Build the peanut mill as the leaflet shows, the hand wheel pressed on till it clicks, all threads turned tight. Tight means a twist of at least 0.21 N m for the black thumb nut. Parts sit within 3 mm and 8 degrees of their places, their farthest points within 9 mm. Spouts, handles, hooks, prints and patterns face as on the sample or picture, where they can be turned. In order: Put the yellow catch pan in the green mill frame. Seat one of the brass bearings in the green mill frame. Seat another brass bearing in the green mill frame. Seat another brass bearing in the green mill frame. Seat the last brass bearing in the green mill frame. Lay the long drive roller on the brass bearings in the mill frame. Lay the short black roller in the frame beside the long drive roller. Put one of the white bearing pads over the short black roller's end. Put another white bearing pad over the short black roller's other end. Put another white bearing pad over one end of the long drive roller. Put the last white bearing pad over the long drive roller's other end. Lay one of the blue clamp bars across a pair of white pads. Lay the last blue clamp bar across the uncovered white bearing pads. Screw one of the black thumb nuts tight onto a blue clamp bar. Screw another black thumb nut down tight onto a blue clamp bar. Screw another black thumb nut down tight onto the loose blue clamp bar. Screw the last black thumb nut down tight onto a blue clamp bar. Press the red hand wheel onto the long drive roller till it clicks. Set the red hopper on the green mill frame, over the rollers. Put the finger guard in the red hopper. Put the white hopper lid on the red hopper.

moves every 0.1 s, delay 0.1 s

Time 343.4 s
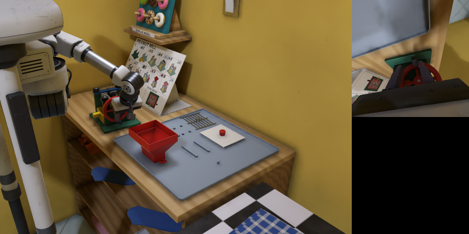C526 R448649555472584547414499450042e385565553

R529476474493498495500
R538478469490498493500
R543482467487498491500
R545485466486497490500
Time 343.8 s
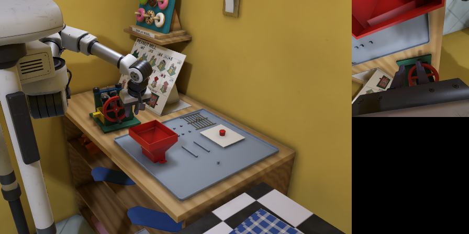C526 R460639544478590536415500448021e391563554

R546487466485497490500
R547489465485497490500
R546492465485497490500e527520508
R544494466486497491500
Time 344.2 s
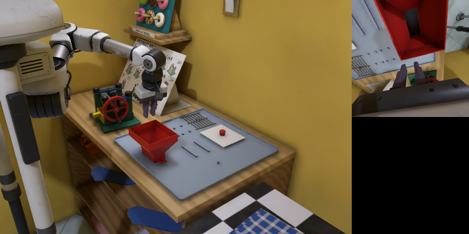C526 R479634529490598516417500444020e402567557

R537496472488498492500
R527498479491498494500
R514500489
R505500496498500499500
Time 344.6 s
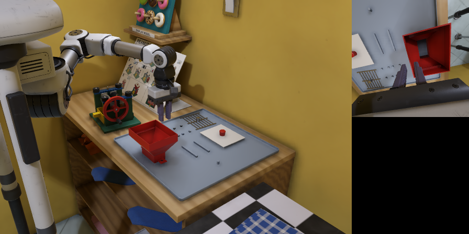C526 R493633519499600500419499441020e412573559

hold
hold
hold
R500509500
R500519500
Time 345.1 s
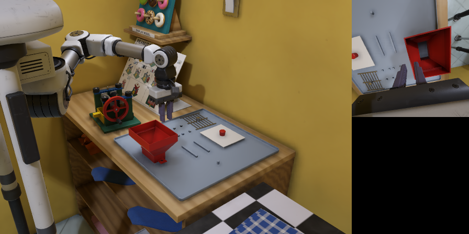C526 R493633518499600500419499442020e413574559

R500525500
R499525500
R499519500
R500513500
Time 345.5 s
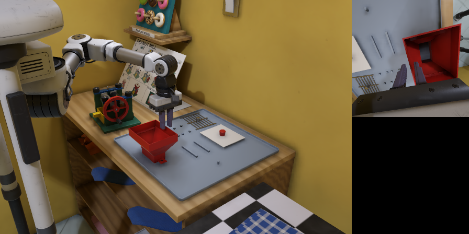C526 R493642518499600500419499442020e413578559

R500506500
hold
hold
R500500500501500500480
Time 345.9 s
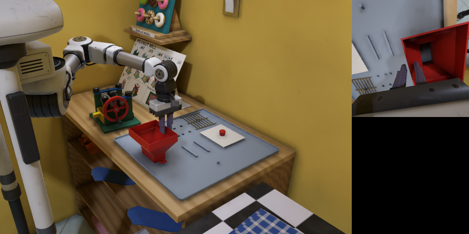C526 R493645519499600500419499442020e413580560

hold
R500500500500500500500
hold
hold
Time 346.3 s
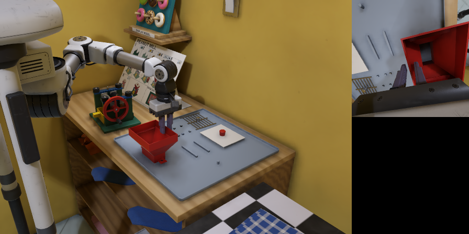C526 R493645519499600500419500442015e414580559

hold
hold
hold
R500492500
R499482502
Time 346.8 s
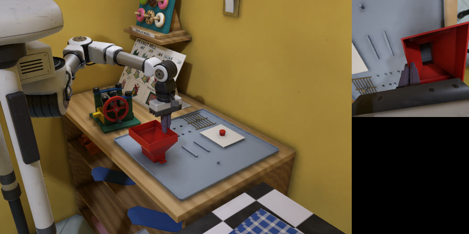C526 R493645519499600500419500441002e413580559

R495471507
R490464514
R485460523500501500500
R481460529
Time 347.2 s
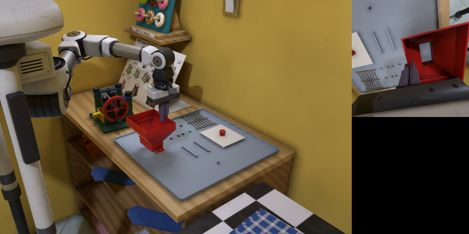C526 R490633522500600500419500442002e409575559

R479461533500501500500
R478463533500502500500
R477463534
R477464534500501501500
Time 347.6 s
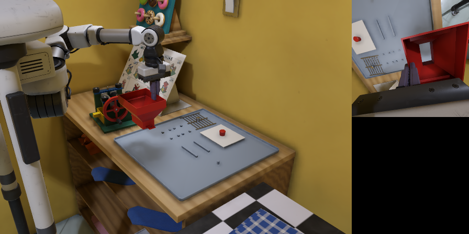C526 R482617536500600500417500444002e396569557

R476466536500501501500
R475470538500502501500e476487490
R473475541e474483487
R472480542500501500500e476488488
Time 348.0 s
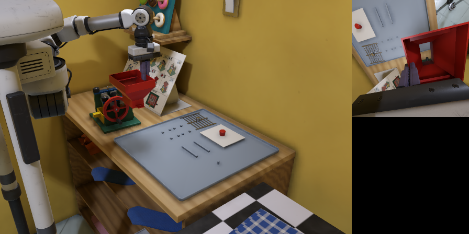C526 R472604551500600500416499446002e385565553

R471488544500502500500
R471494545
R470500546e482494490
R470504545501501501500e483491489
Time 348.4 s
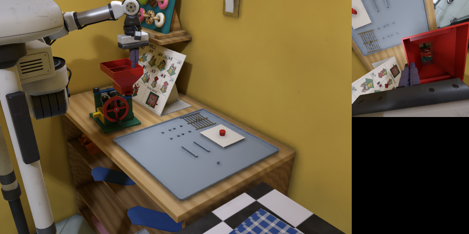C526 R460599569500600499415500448002e376564550

R470506544501502500500
R473508542
R478512533
R486513521500501501500
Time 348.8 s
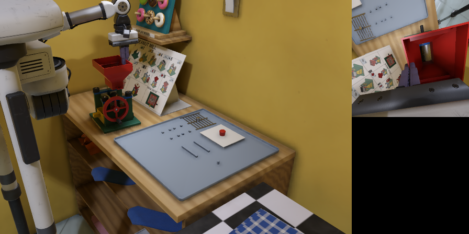C526 R448602586500600499414500449002e370564547

R494510509
R499506503
R500503500
R500502500
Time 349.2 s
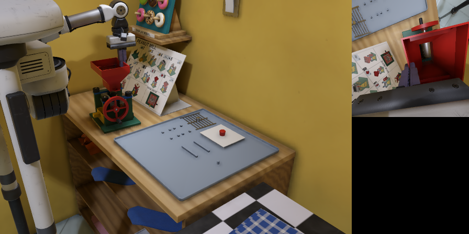C526 R446606590500600500413500450002e369566547

hold
hold
hold
R500506499
R501513499500499501500
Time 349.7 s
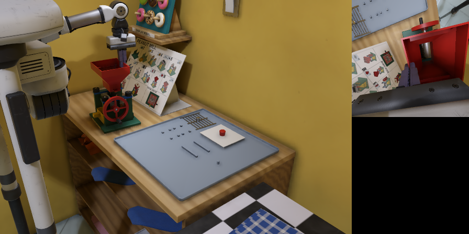C526 R446607590500600500413500450002e369567547

R501516499
R501514499
R499512500
R499511500
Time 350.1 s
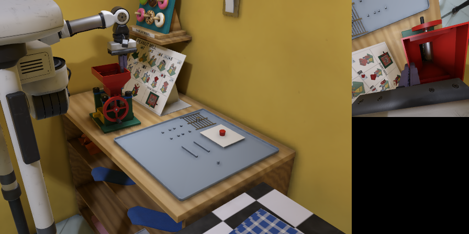C526 R446613590499600500414499449002e369569548

R500507500
hold
hold
hold
Re499494498
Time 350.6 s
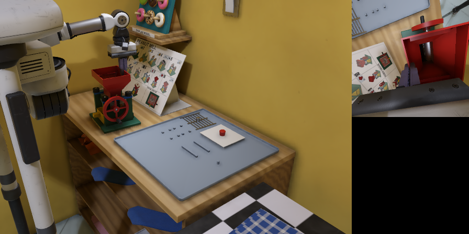C526 R446615590499600499414499449002e369571548

Re499481494
Re500471491
Re502468490
Re504469490
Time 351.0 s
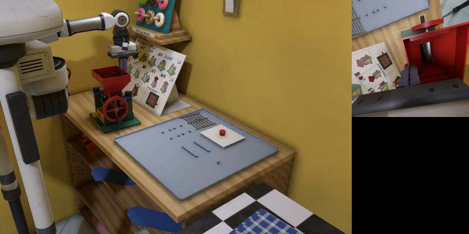C526 R446615590499600499414499449002e369564546

Re503478492
hold
hold
hold
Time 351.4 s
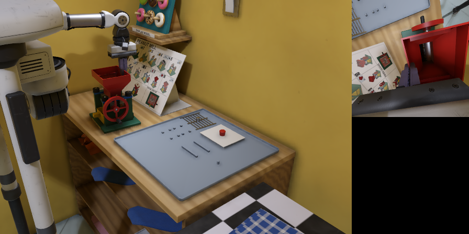C526 R446615590499600499414499449002e370555543

R500500500500500500512
hold
hold
hold
hold
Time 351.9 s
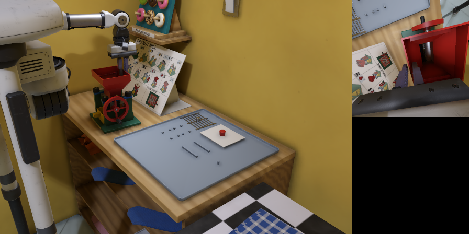C526 R446615590499600499414499449014e370556543

hold
R500495500
R500485500e499504501
R504476500e503504503
R512473499
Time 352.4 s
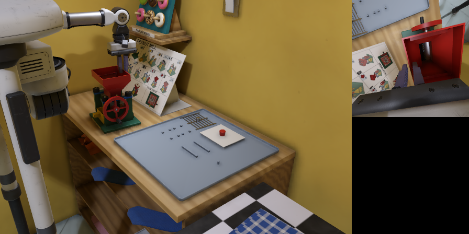C526 R446611590499600499414499449014e370556543

R526481497500500500518
R541496494e530509518
R550511493e536519523
R552520494e538516520
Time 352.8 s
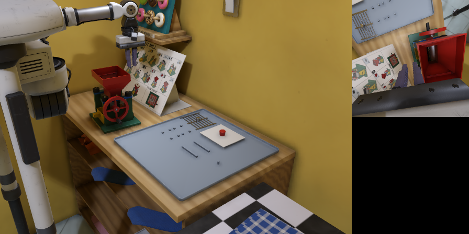C526 R458606588499600499414499449021e377556547

R550524494
R548526494501499500500
R547529494
R545532494
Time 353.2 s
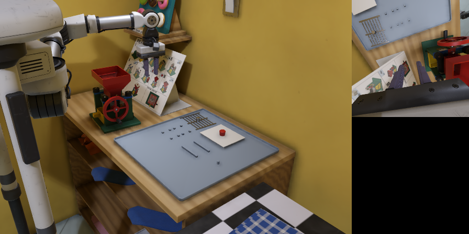C526 R479616586498600500414499448032e393562554

R544533494500500499500
R544533494
R544534495
R544534495
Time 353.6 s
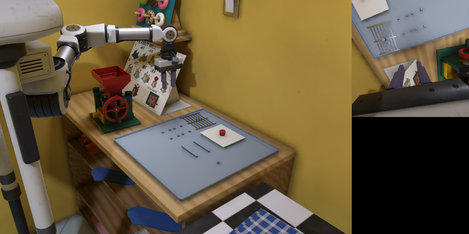C526 R497629583499600499414499448032e409569558

R543534494500499500500
R543534494
R542533494
R540531495
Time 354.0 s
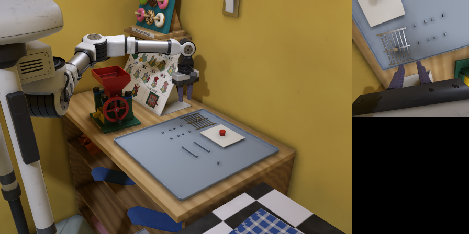C526 R515643581498600499415498447032e427577558

R533525496
R523517497
R512509499
R505504500
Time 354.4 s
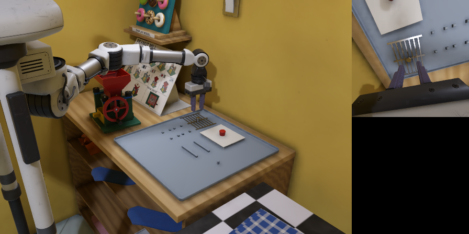C526 R527653579498600499415498447032e441584554

hold
hold
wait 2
R499509500
R499518500500500499500
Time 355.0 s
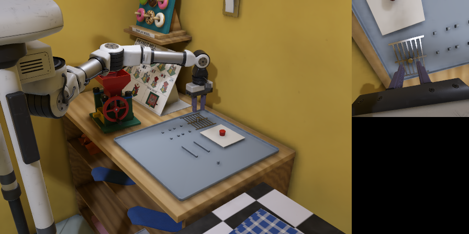C526 R527653579499600499415499447032e442585554

R499525500
R500524501
R501519500
R500512500
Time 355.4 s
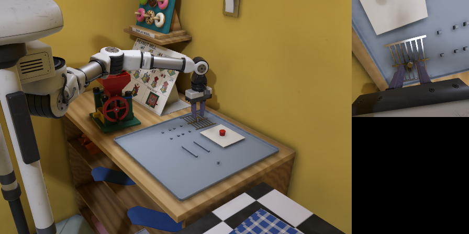C526 R527662579500600499415499447032e442589554

R500506500
hold
hold
R500500500500500500468
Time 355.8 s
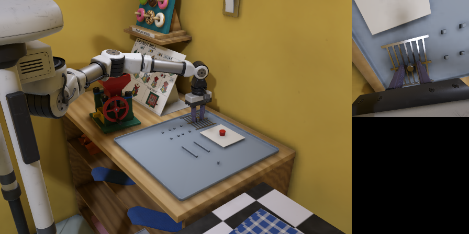C526 R527665579500600499415499447032e442591554

hold
hold
hold
hold
hold
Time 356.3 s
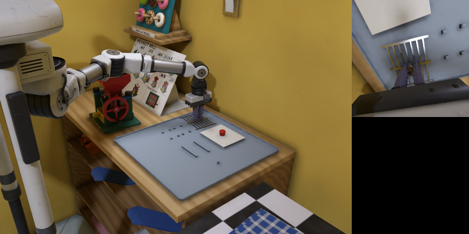C526 R527665579500600499415499447015e442591554

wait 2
R500491500
R498481500
R491468500
R483461500
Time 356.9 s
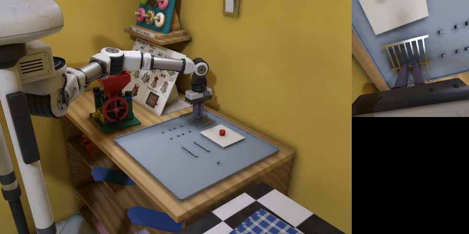C526 R527660579500600500415500447014e442589554

R474456501
R467456501
R463457501
R462457501
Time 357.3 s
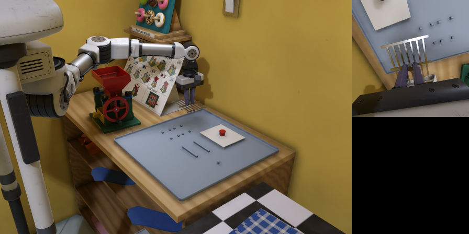C526 R515643580500600500415500447014e430579557

R462457501
R462457501
R462458501
R461458501500501500500
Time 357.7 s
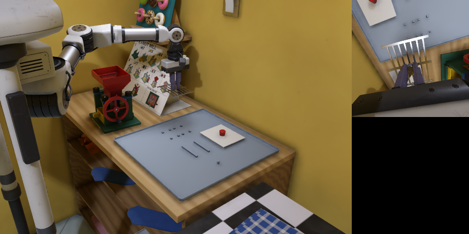C526 R500625580500600500415500447014e415569557

R458461501
R456464502
R453469502
R450474502
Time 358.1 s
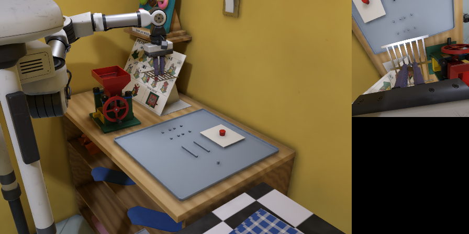C526 R483610581500600500414500448014e399561555

R447481501
R445486501
R444491502
R443494502
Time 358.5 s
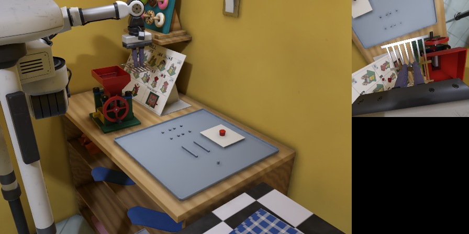C526 R461602581501600500414500448014e380557549

R444497502
R447498501
R459503501500501501500
R472508501
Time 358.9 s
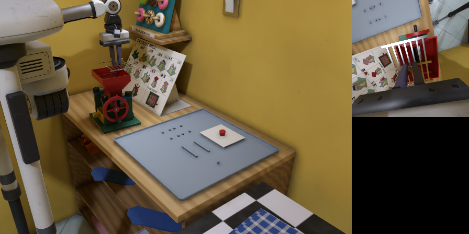C526 R439601582501600500414500448014e363558540

R487509501
R495506501
R500504500
hold
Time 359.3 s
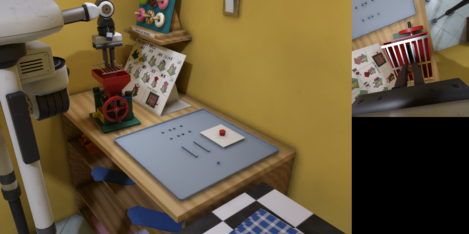C526 R433604582500600500414500449014e357560537

hold
R500500500
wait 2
R500506500499500499500
R501512499
R500514500
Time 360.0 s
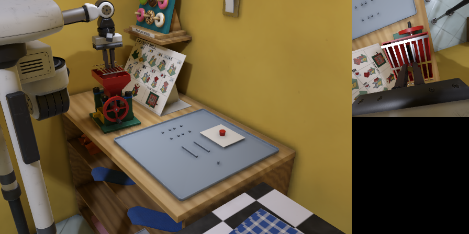C526 R434605582500600500414500449014e357561537

R500512500
R500514500
R500517500
R500515500
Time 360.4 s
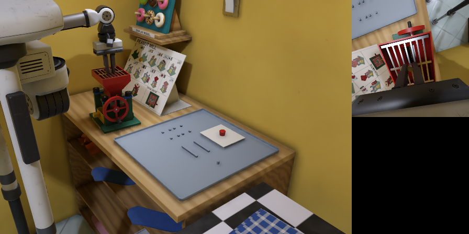C526 R434611582501600499414500449014e356564538

R500511500
R500506500
hold
hold
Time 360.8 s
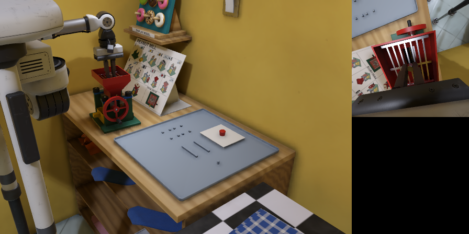C526 R434615582500600499414500449014e356566538

R500501500500500500512
hold
hold
hold
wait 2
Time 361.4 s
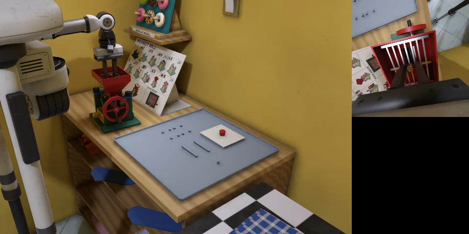C526 R434616582500600499414500449026e356566538

R500494500
R500484500
R503475499
R509471497
R522475493500500500513
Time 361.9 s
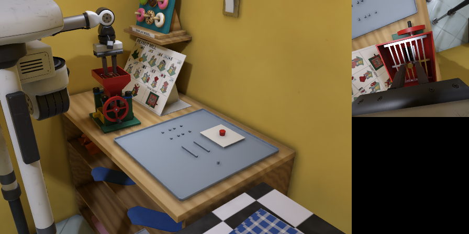C526 R434610582501600499414500449026e356564538

R538485488
R550495484500499501500e533487516
R554503483e538489518
R554507483500499500500
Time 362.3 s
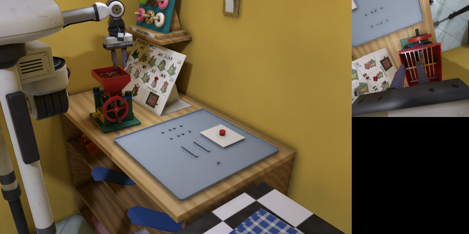C526 R447603578500600499414500449036e366558542

R553511483499499499500
R552514483
R552518484500499500500
R550521484
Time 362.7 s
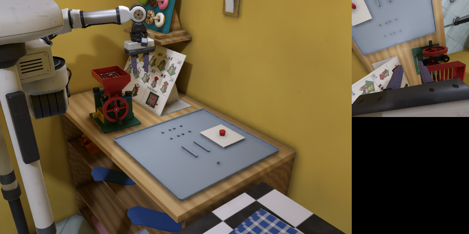C526 R469607571500600499415499447039e382557550

R549524484500498499500
R548525485
R548526485
R548527485501499500500
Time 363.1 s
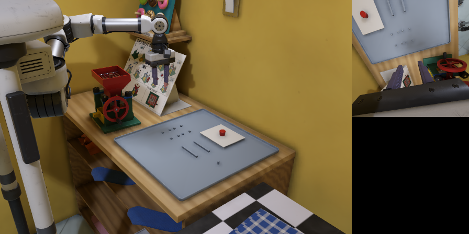C526 R489617564500600499416499445039e400560555

R548527485
R547527485500499500500
R547527485
R547527485500499499500
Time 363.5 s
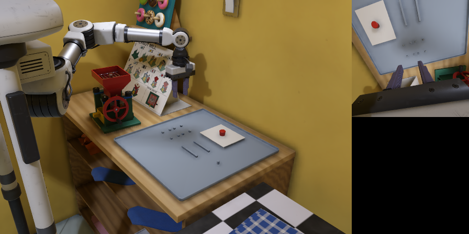C526 R509628558499600499417499444039e420565556

R548527484501499499500
R548527484
R547527485500499500500
R546526486
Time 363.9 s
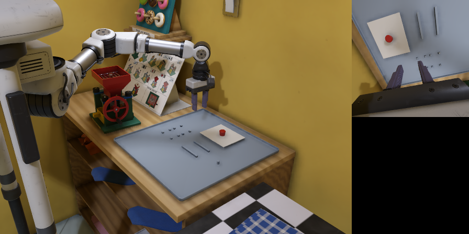C526 R529639552499600499418499443039e439573553

R544525486500498499500
R537521488
R525515492
R514507497
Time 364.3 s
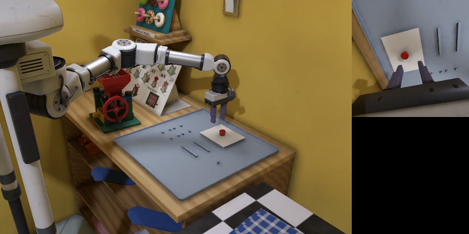C526 R546649546499600499419499442039e457580546

R506502499
hold
R500500500
hold
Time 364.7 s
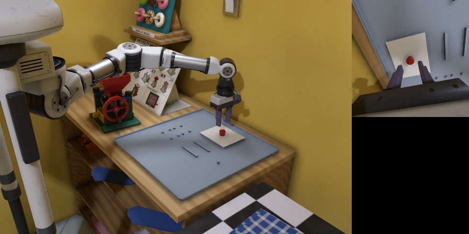C526 R550651545500600499419499442039e460582544

hold
R500509500501500501500
R500518501
R500525500
R500524501
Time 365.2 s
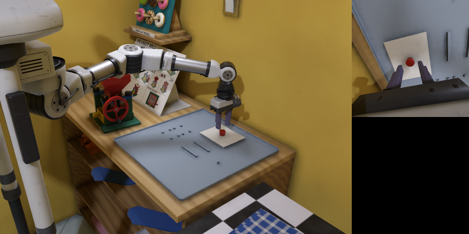C526 R550656545499600500419499442039e461584544

R500519500
R500512500
R500506500
hold
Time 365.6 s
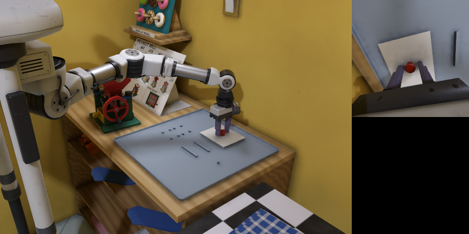C526 R550663545499600500419499442039e462588544

hold
R500500500500500500460
hold
hold
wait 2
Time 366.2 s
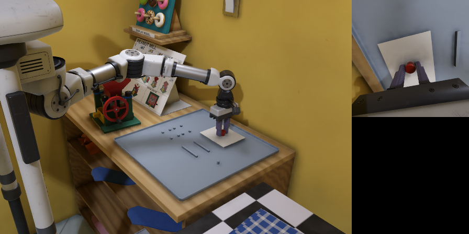C526 R550663545499600500419499442025e462588543

hold
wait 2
R499491500
R498481501
R490469503
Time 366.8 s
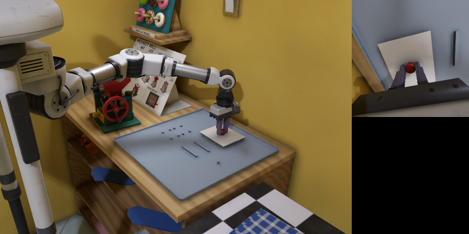C526 R550661545499600500419499442024e462587544

R481462506
R471458510500501500500
R464459511
R460461512
